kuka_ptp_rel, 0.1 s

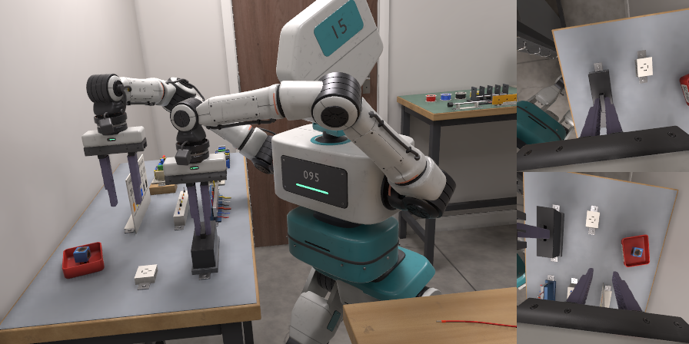R joints 139 36 -122 74 -54 102 -20, 488 -274 1029, 0 0 -100, 77 -64 0, 46. L joints 141 -13 -119 67 -28 82 -68, 399 -103 971, 1 -1 -100, 77 -64 1, 11. Torso joints 201. Base. Camera 901 672 1415, -62 -71 -33, -73 68 -8

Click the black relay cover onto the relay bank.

R: PTP_REL {A1 0.05, A2 0.03, A3 0.01, A4 0.05, A5 0.00, A6 0.01, A7 0.03}
L: PTP_REL {A1 0.13, A2 0.01, A3 0.14, A4 -0.29, A5 0.05, A6 0.39, A7 -0.05}
L: GRIP(0.0)
